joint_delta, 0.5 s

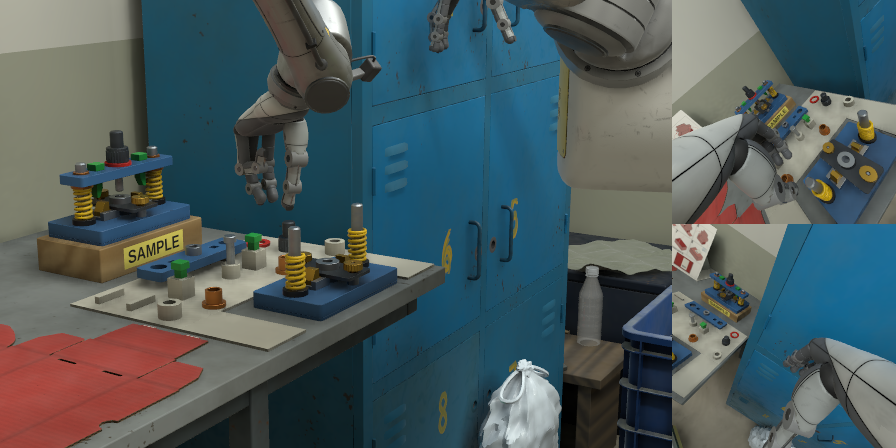R joints -30 74 69 131 -89 103 -141, 286 -456 312, -10 12 -99, 94 -31 -14, 104, tips 9 -10 133, 25 112 135, 7 113 135, -11 113 131. L joints 112 41 -125 135 25 -43 115, 482 -25 150, -1 1 -100, -79 62 1, 33, tips 15 -26 134, 26 -75 136, 7 -75 135, -11 -43 71. Torso joints 706. Camera 89 1317 466, 22 -94 -25, -97 -23 -1

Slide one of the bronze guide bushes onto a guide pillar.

R500499502499500501499500 L369502479268359798292499t500500500i500500500m500500500r500500501
